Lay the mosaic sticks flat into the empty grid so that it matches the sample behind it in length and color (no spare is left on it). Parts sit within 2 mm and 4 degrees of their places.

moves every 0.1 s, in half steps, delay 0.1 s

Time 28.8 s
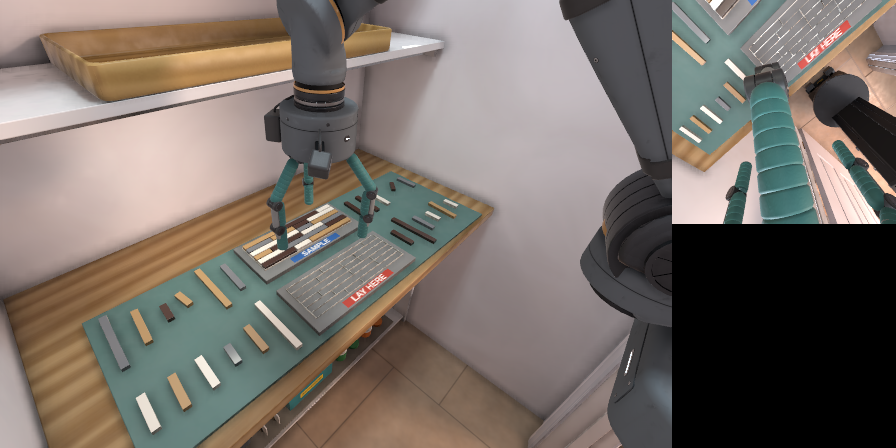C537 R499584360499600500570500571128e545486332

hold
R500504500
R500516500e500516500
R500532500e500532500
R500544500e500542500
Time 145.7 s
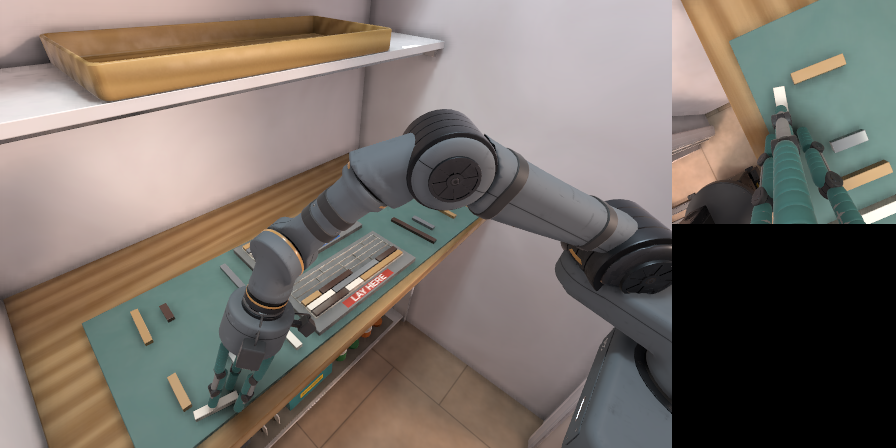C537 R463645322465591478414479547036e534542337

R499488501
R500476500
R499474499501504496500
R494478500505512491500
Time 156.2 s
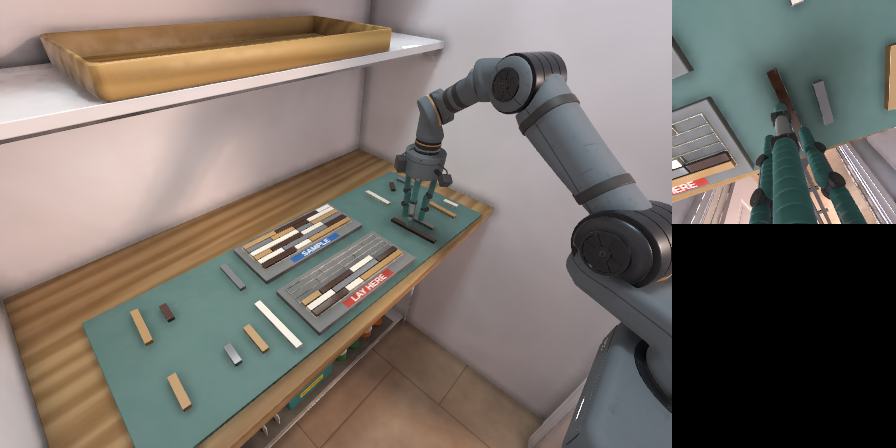C537 R563637445499600498543502590038e582535397

R542504543501536499500
R539506540501534499500
R532510530503528497500
R522510521501518499500
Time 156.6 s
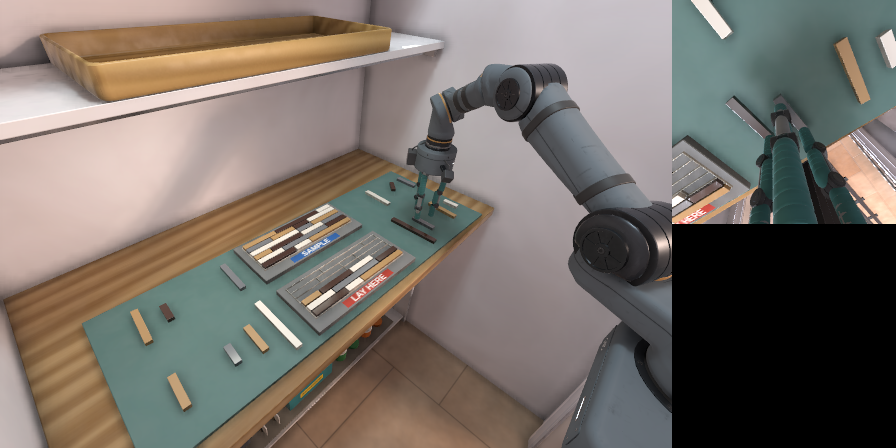C537 R573638454499600499566501575038e587541402

R509506511501508499500
hold
hold
hold
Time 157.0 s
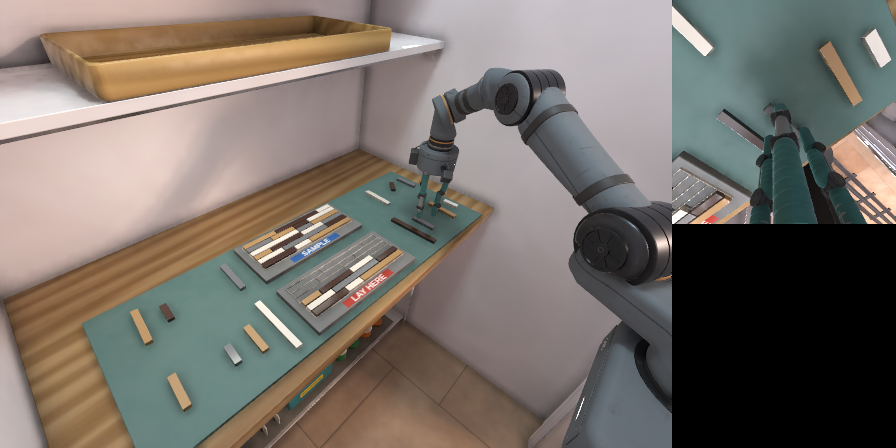C537 R575639456500600500570500571038e589543404

R507520496501500501500
R511538494
R507532496
R501518499500500500481
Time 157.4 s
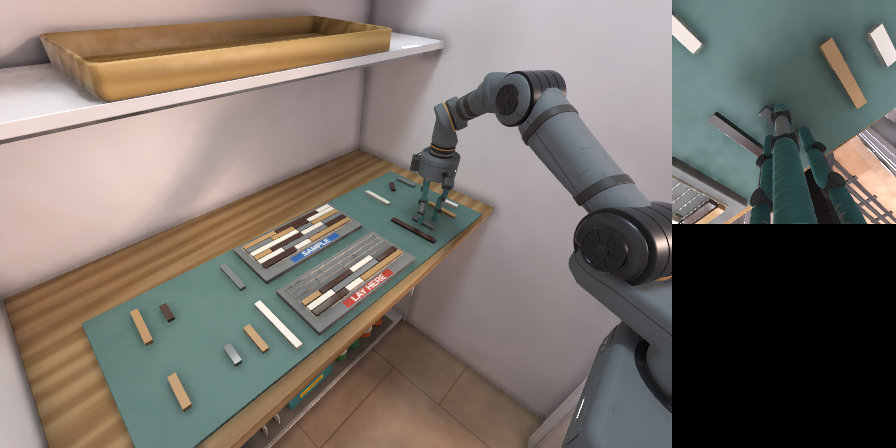C537 R576644455500600500570500571038e589543404

R499508499
hold
R499498499
hold
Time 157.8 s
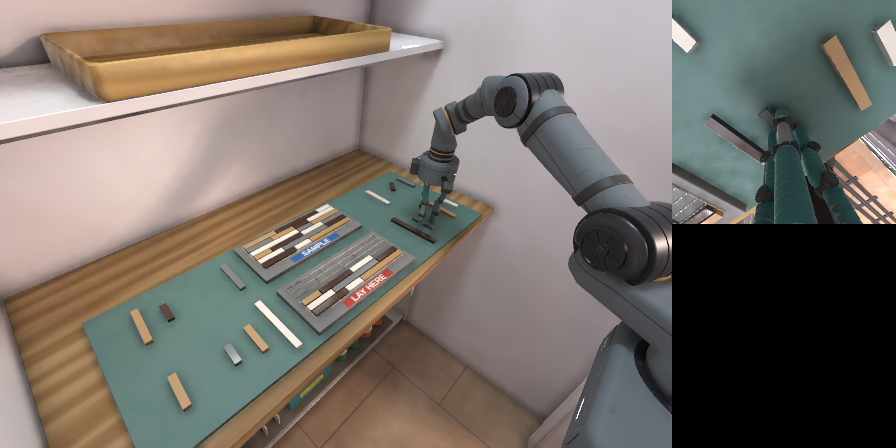C537 R576646454500600500570500571025e589544404

hold
R500500500500500500494
hold
R499490499
R497478497500498500500
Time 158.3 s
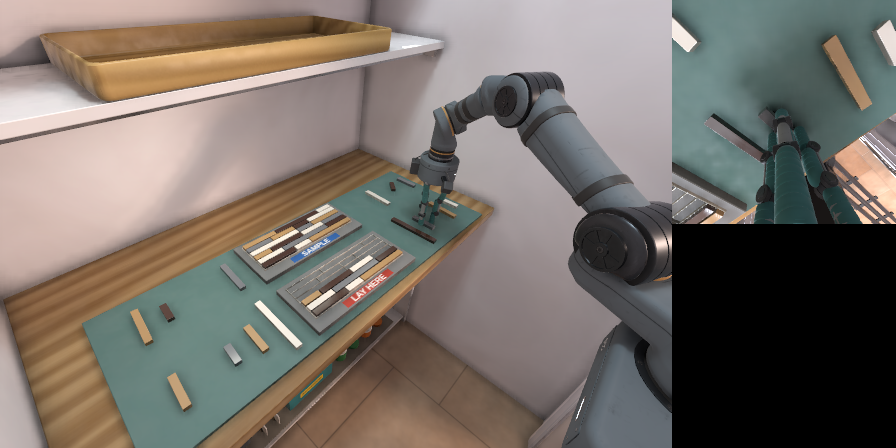C537 R576646454500600500570500571024e589544404

R493464493499492501500
R487456488497484500500
R478464479497474500500
R471478473497466500500
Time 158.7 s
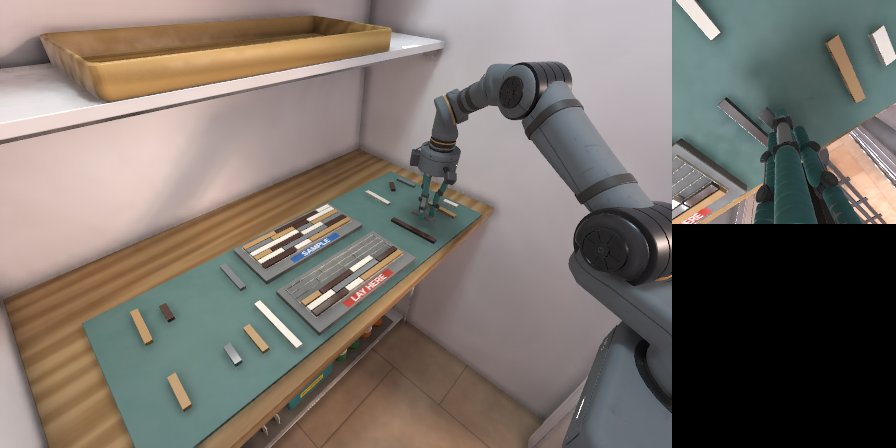C537 R573637452499600500563501577024e589540402

R468488470496464502500
R468494470496464502500
R469498471496464502500
R468498470494464500500
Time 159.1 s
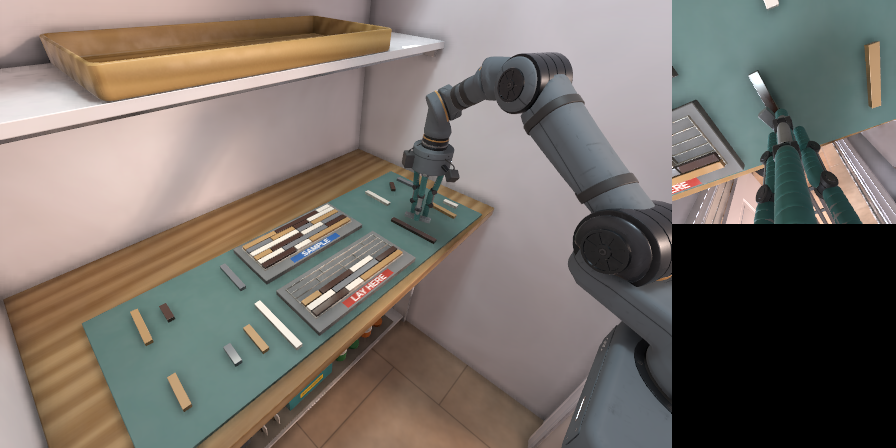C537 R567635446499600497540503592024e585536399

R468498470494464500500
R468500470496464502500
R469500468497464500500
R468498470496464499500
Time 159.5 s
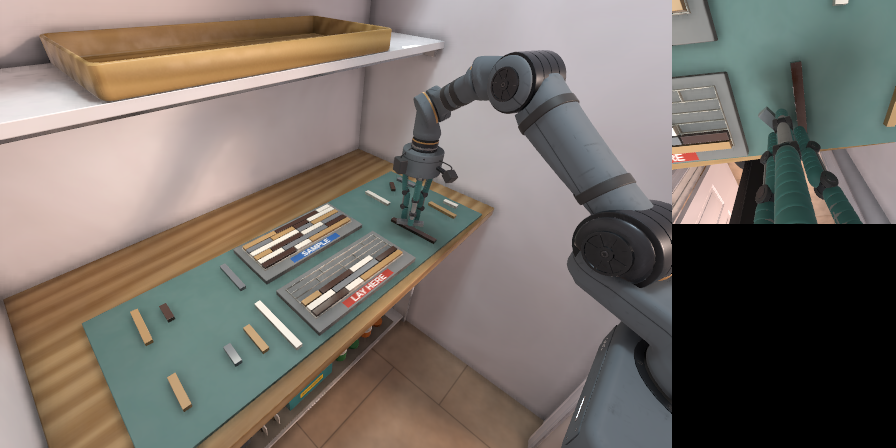C537 R560635439500600494513506599024e581535396

R468498470496464499500
R468500470496464499500
R469500471496464499500
R469500471496464499500
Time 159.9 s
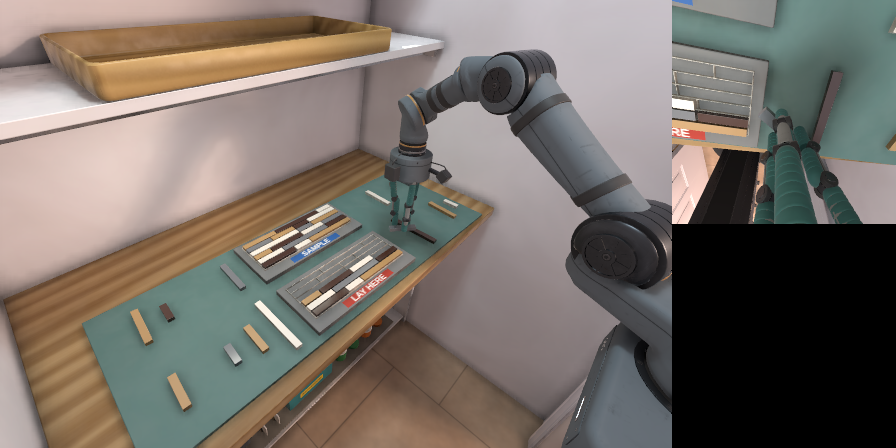C537 R552635432503600491485509598024e576534393

R469502471497464500500
R468502470499464499500
R468502470497464497500
R468502470497464497500
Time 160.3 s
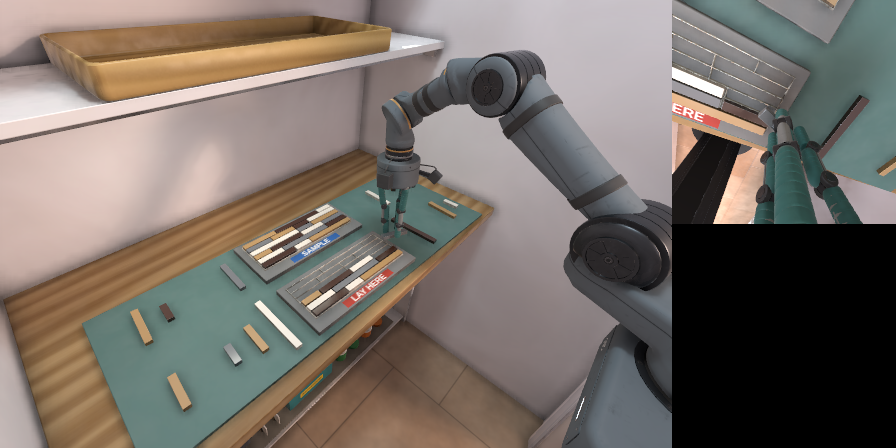C537 R546635426507599491458511590024e570534390

R469506471497464497500
R471508473497466497500
R477512478499474499500
R484514485499482499500
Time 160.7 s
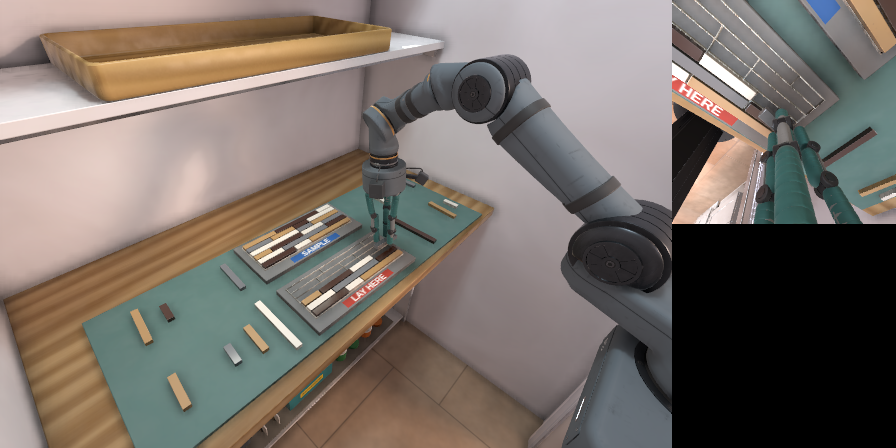C537 R539636420512599491436514576024e563536386

R493508493500490500500
R499502499
hold
hold
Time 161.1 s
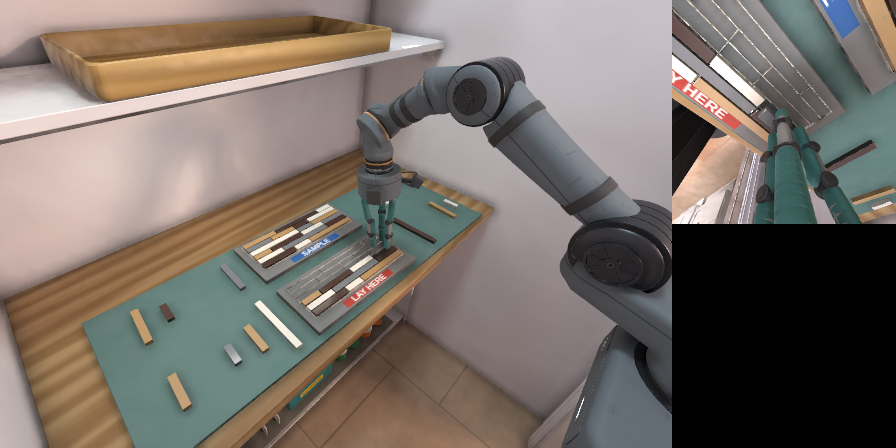C537 R537638418512599492431514571024e561536385

R500508503
R500516503499500499500
R503516500
R503514497
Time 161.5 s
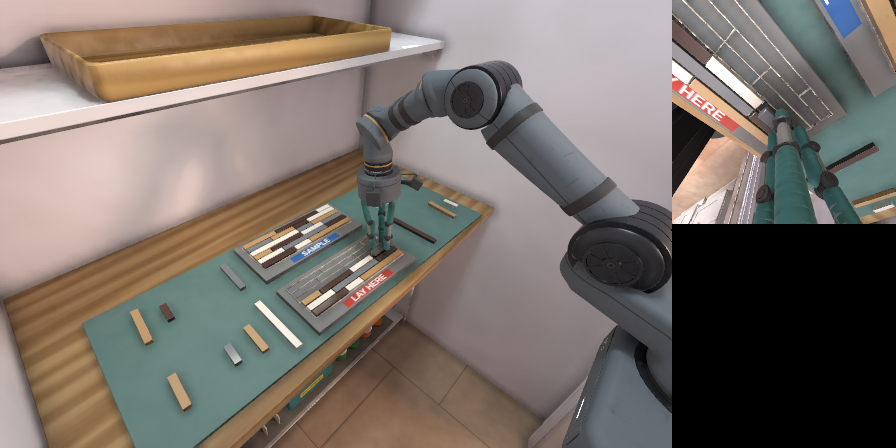C537 R538640418513599491432515571024e561538386

R497506494
R493502493499500501500
R494502497497500503500
R499502501495500506500
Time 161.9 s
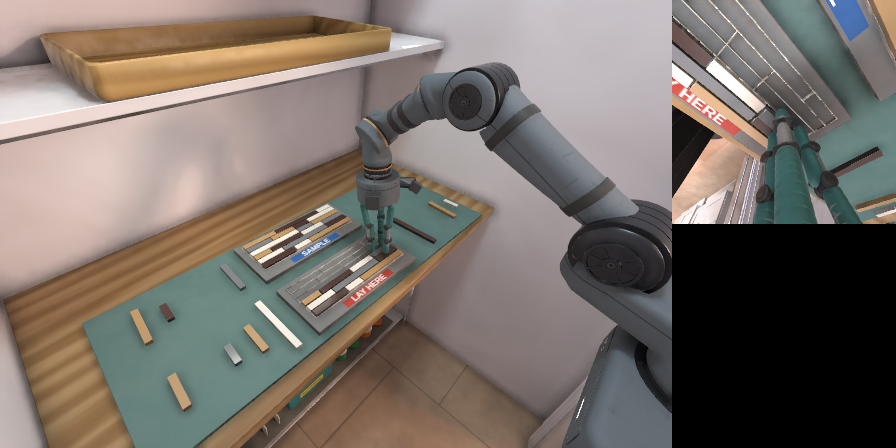C537 R537642418513599491431515571024e560538386

R497502503
R496502504500500503500
R500500503507500507500
R503500500512500511500
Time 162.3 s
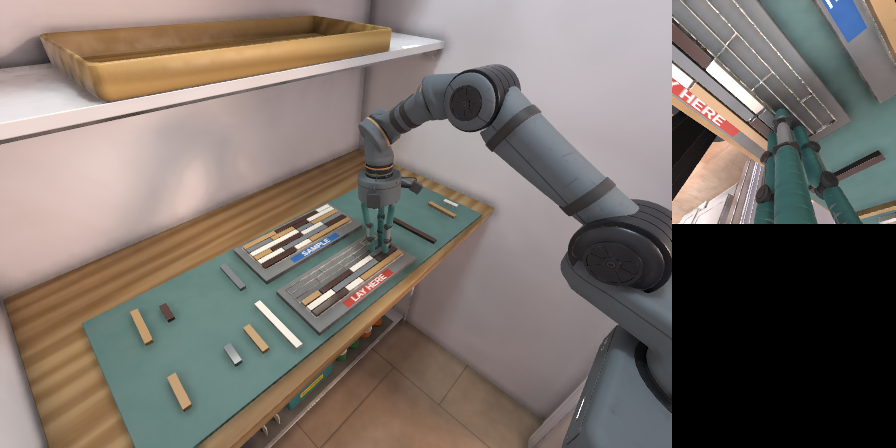C537 R537642418509599489431514571024e561539387

R501500501509500508500
R501500501
hold
hold
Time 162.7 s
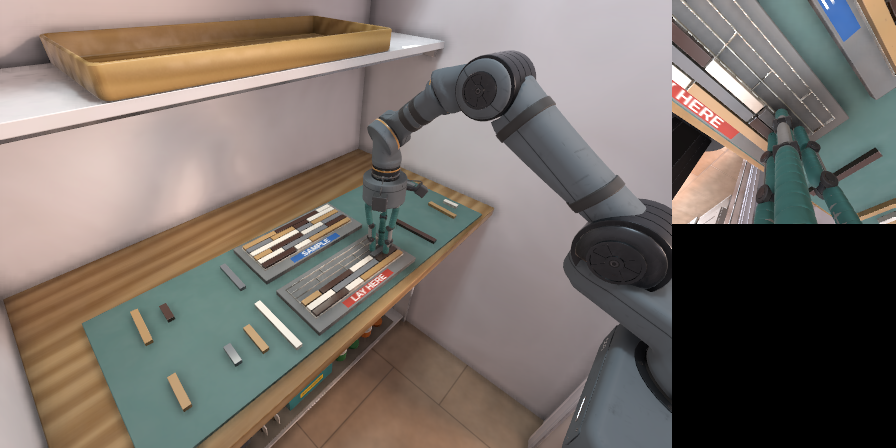C537 R537642418505600494431507572024e564534385

R500502500500500500511
hold
hold
hold
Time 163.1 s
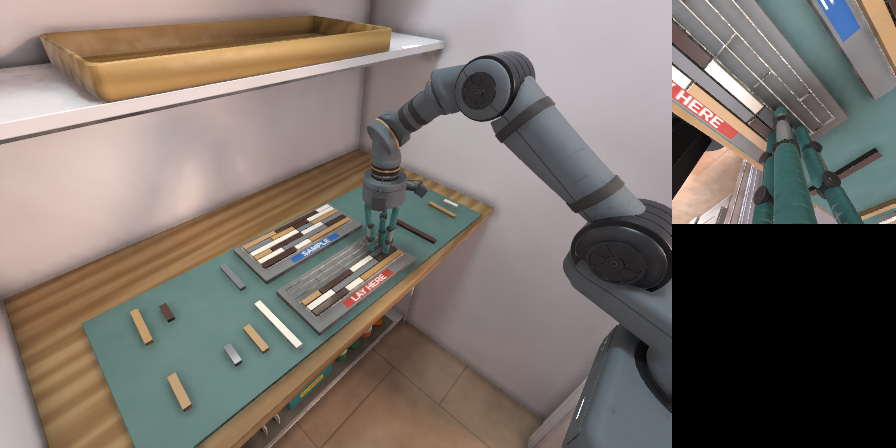C537 R537642418505600494431507572033e564534386

R500500500
hold
R500496500
R500486500
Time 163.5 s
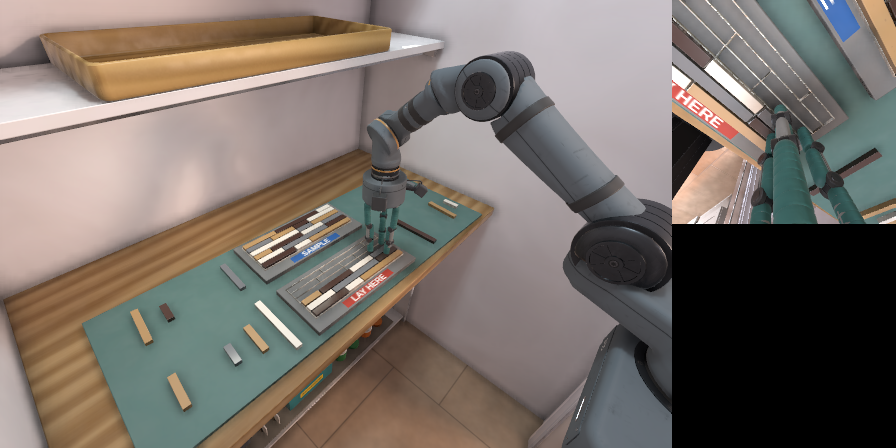C537 R537642418505600494431507572035e564534386

R500484500
hold
hold
hold
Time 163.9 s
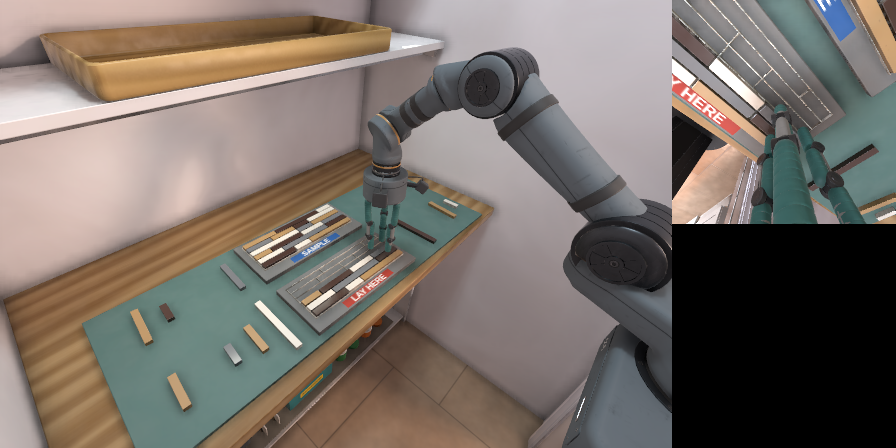C537 R537640418505600494431507572035e564533385

R490490490501508501503
R478482479501516501500
R464484466500526500500
R455492457500534500500
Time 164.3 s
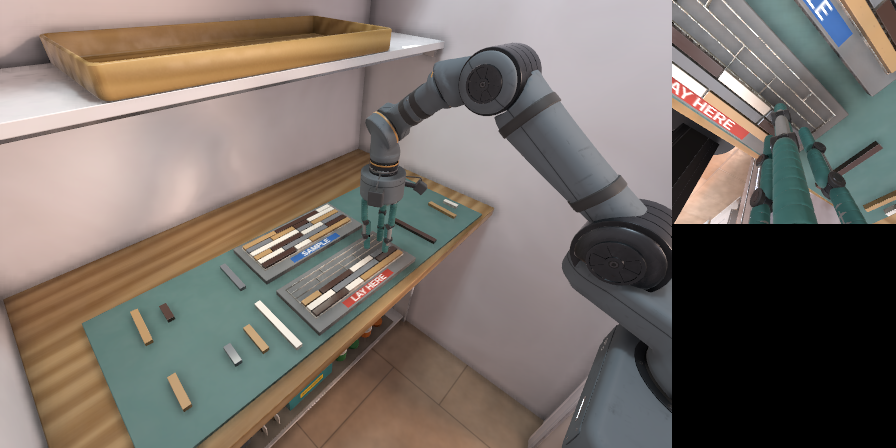C537 R534637415503600495437506577038e564531383

R451496456503536500500
R452498455503538500500
R452498452500538500500
R452500455500536500500
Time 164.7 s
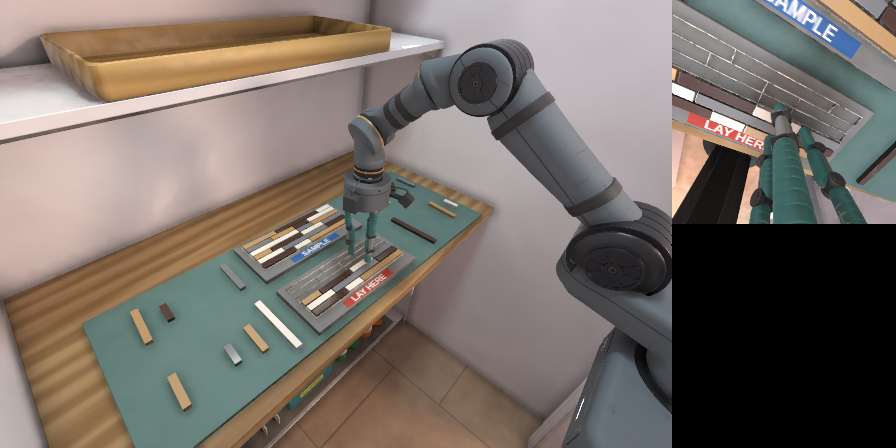C537 R523636405502600495462505592038e558529377

R452500455501536501500
R452500455501536501500
R452498455503536500500
R452500455503538500500
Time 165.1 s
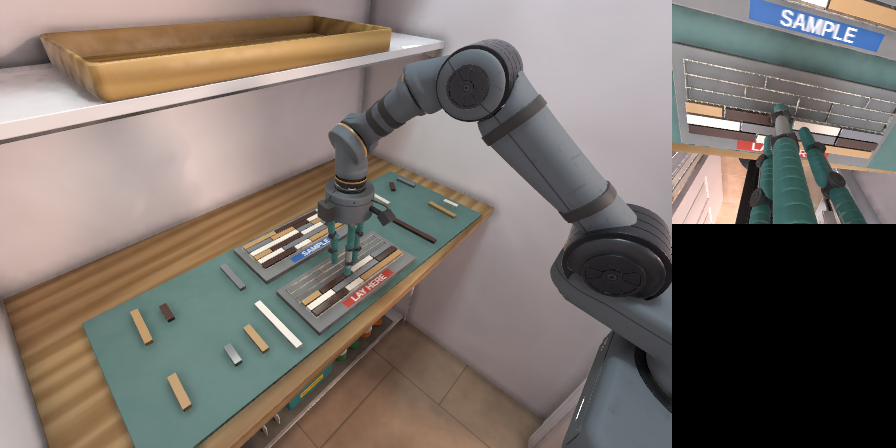C537 R513636395500600496489504599038e551529370

R451500453500538500500
R452500455500536500500
R453500456503536500500
R452500455503536500500
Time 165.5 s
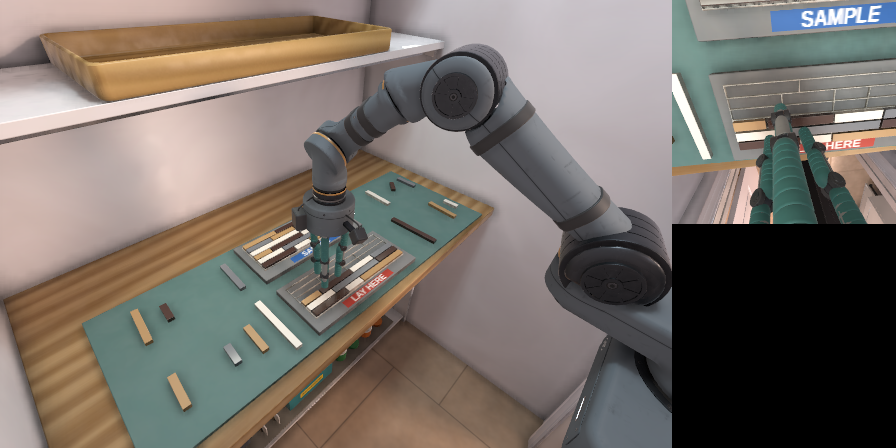C537 R502636385499600497517503598038e544529362

R452500455503538500500
R452502455501538499500
R452502455500536500500
R452502455501536501500
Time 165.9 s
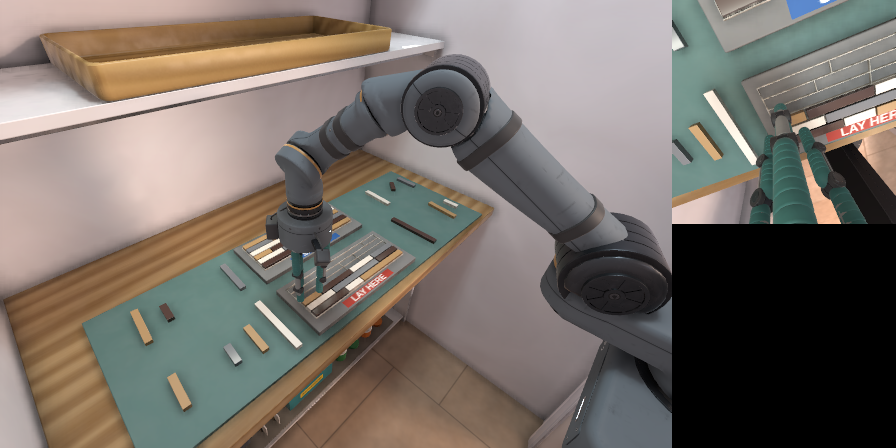C537 R491636374500600498545502589038e537531355

R452504455503536500500
R453506456501536499500
R464510466501528499500
R477512478500518500500
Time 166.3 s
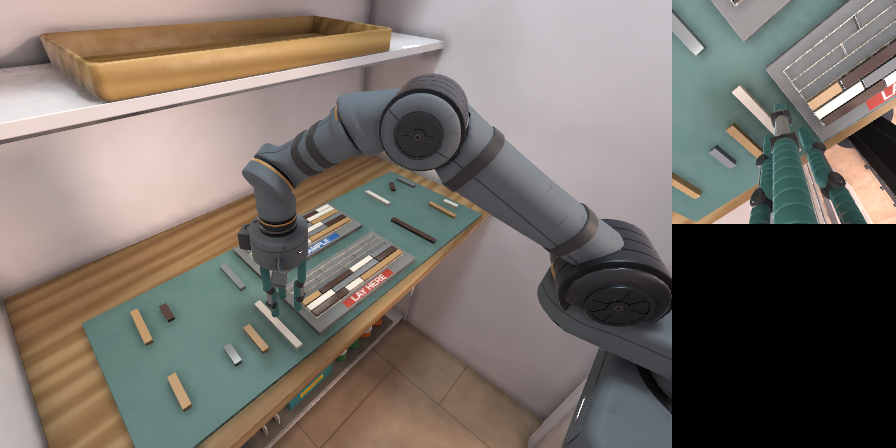C537 R481637365500600499567500574038e529535347

R490508490
R497502497501502501500
hold
hold
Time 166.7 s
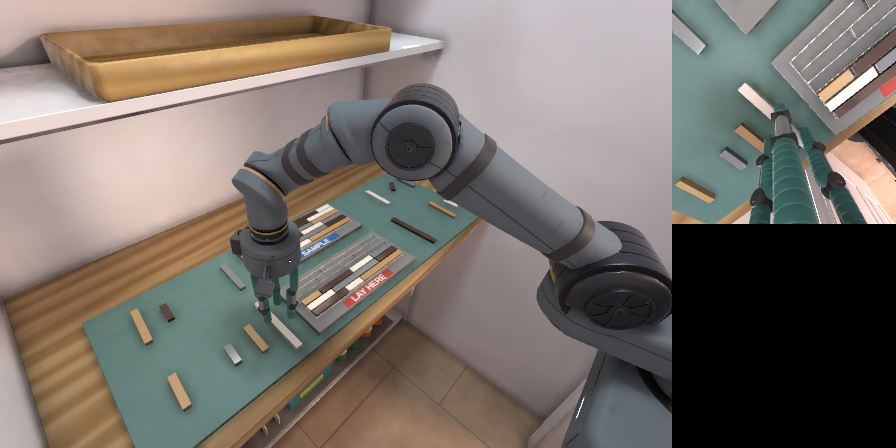C537 R479639363500600500572500570038e527537345

R499520501
R499538501
R500534500
R499518499499500501481
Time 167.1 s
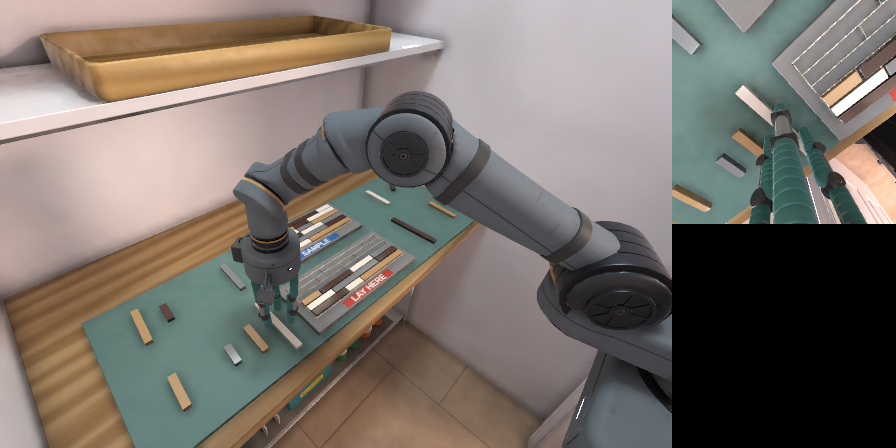C537 R479644363500600500571500570038e526539345

R499506499
hold
hold
hold
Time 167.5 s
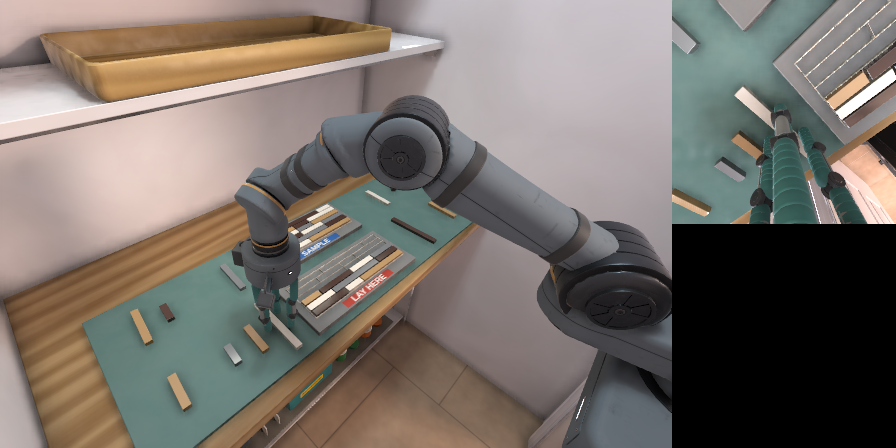C537 R478645362499600500571501570038e525541345

R500500500
hold
hold
hold
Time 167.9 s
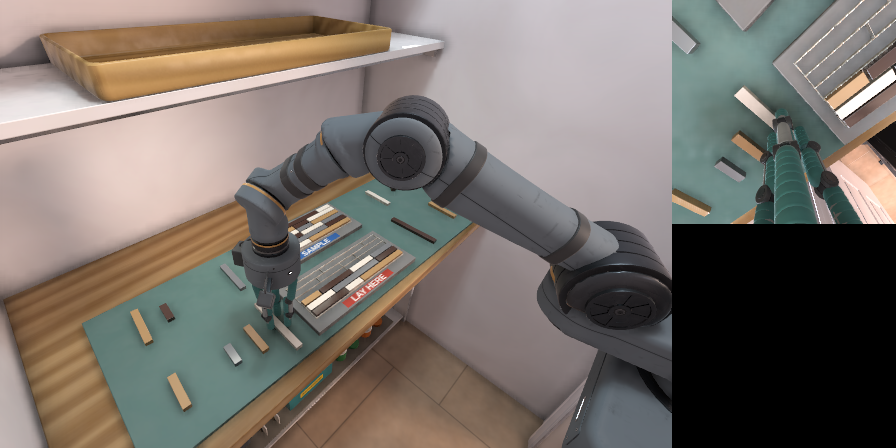C537 R478645362500600500571501570024e525541345

R500492500500500500494
R501480501500498500500
R504462504500492500500
R507452510499484501500
R512460517497474500500
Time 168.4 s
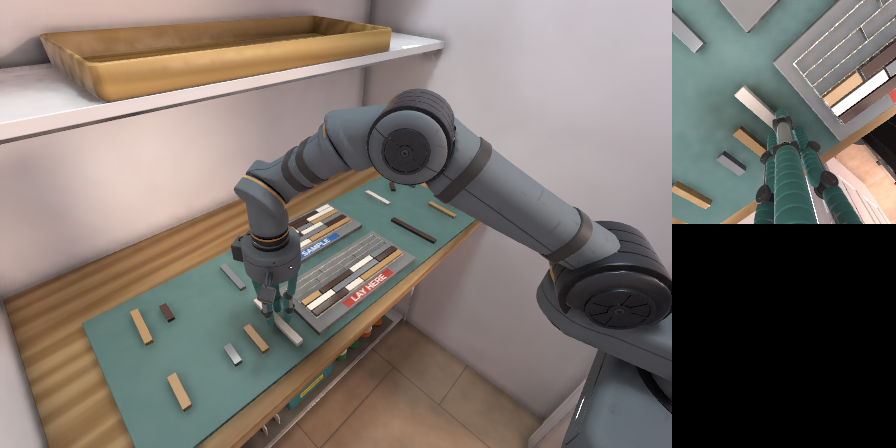C537 R479641363499600500569501572024e527538345

R516478521497466500500
R516490521496464502500
R518494522496464502500
R518496522496464502500
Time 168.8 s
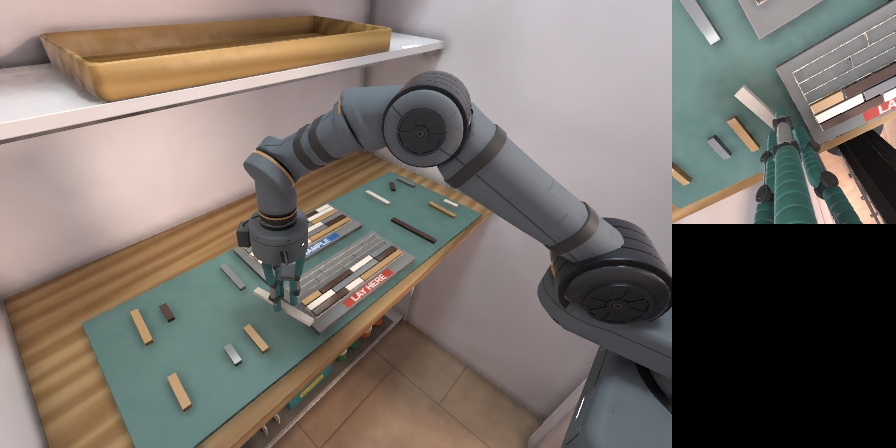C537 R482635367498600498550503586024e531534349

R518498522496464502500
R518498522496464499500
R518500522496464499500
R518500522497464500500
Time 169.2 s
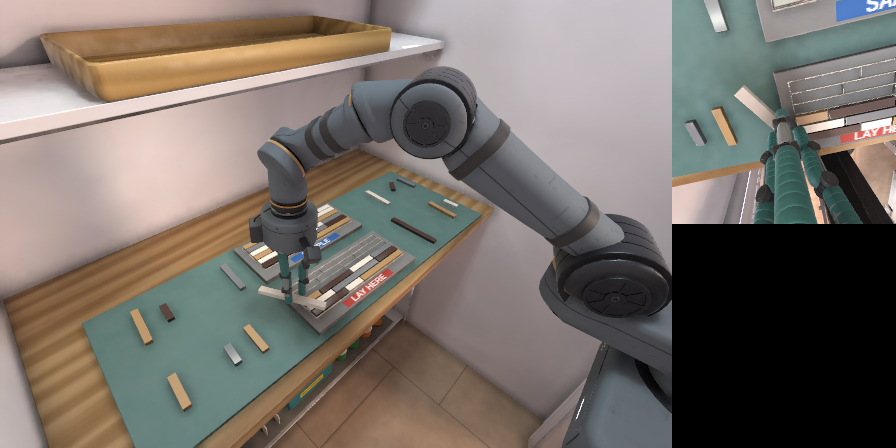C537 R486634372499600494524506597024e533535354

R518500522496464502500
R518500522497462500500
R518500522496464499500
R516500521496464499500
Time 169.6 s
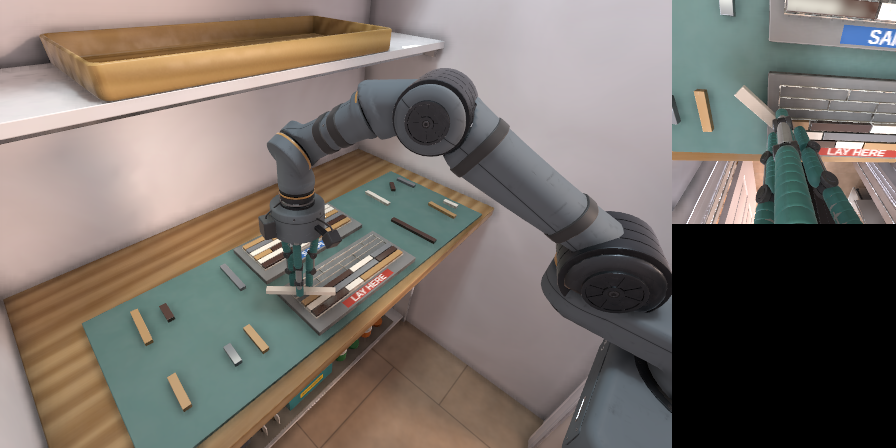C537 R490634377501600492496508600024e535536358

R518500522497464500500
R519502524497464500500
R520502522497464497500
R518502522497462497500
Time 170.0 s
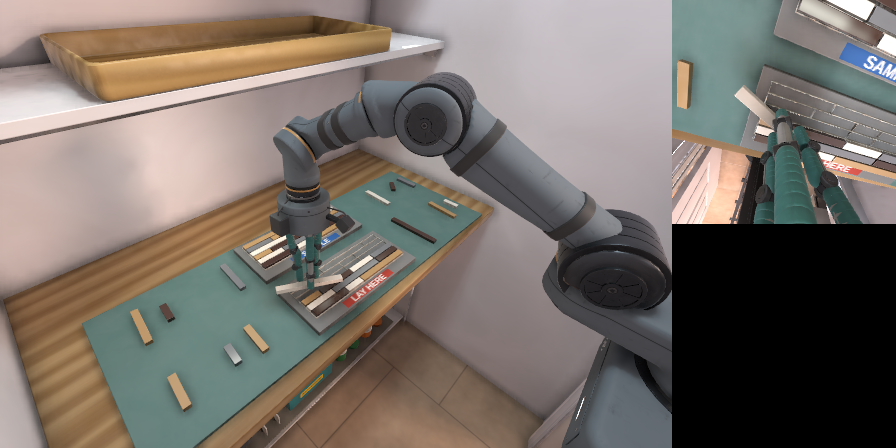C537 R494635382504599490468511594024e537538362

R516504524497462497500
R519506524497464497500
R518508522499466499500
R515512517499472499500
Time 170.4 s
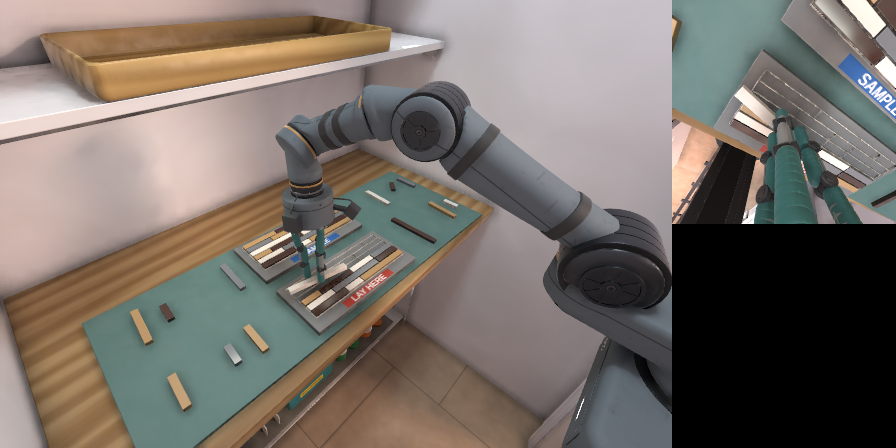C537 R498635387509599489443514581024e537541365

R509514511499482499500
R503510506500492500500
R501504501
hold
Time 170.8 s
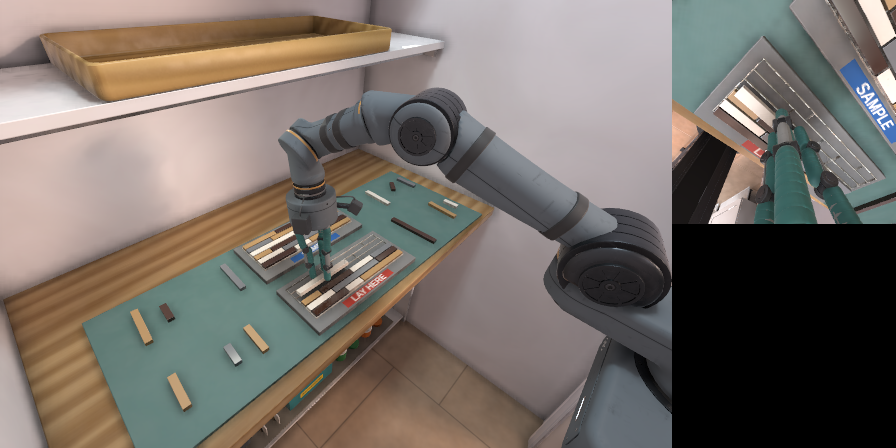C537 R500638390512599490432515572024e537544367

R501500499500500500500
hold
hold
R500506500
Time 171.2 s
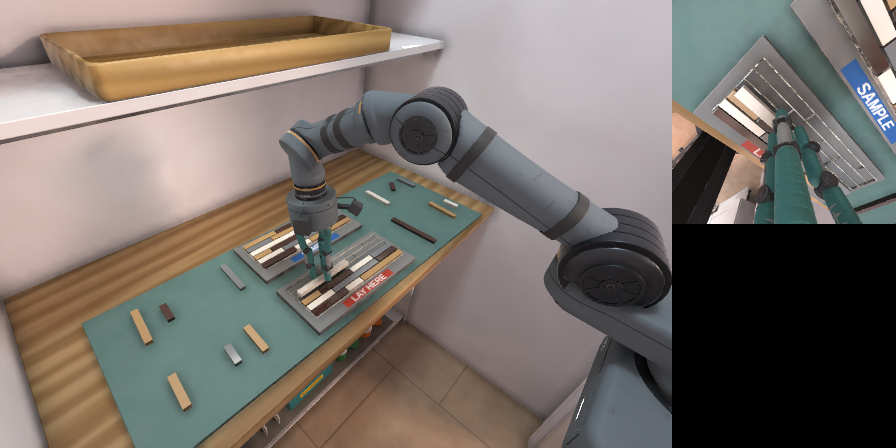C537 R500638389512599490432515571024e537543367

R501514499499500499500
R501516496
R501512496
R498508493
